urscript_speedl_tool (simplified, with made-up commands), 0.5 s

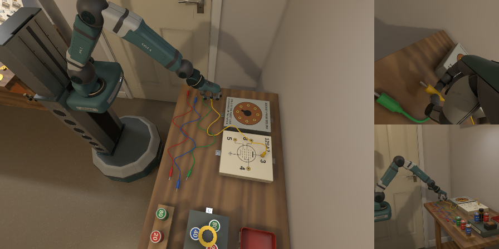R 83 734 582, 5 100 -6, 100 -5 -7, 0, tips 18 35 105, 19 54 108, 7 44 67. Base. Camera 1556, -5 85 52, 100 5 0

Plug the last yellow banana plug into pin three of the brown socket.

speedl(in_tool([-0.044, 0.123, -0.074, -0.26, -0.42, -0.44]), a=5)
rq_move(255)
set_thumb([0.000, 0.000, 0.000])
set_index([0.000, 0.000, 0.000])
set_middle([0.000, 0.000, -0.006])
set_base([0.000, 0.000, 0.000])
